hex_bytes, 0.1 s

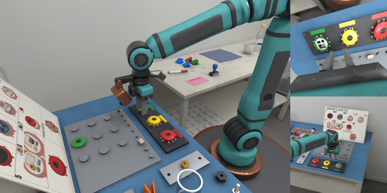R -27 440 612, 0 100 0, 48 0 -88, 30. Camera 1302, -2 53 85, 100 3 0

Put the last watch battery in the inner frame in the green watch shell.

772901803800800800BA8
